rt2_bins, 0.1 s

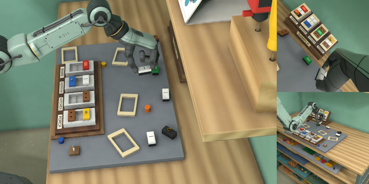R 738 -32 102, 0 -14 -99, 100 -7 1, 22, tips 19 27 148, 20 85 149, 8 52 79, -13 50 71. Camera 460 -1171 1071, 16 72 -68, 96 -26 -5

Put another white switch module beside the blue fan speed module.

0 116 131 129 129 128 148 239 128 128 128 128 128 128 128 128 128 128 128 128
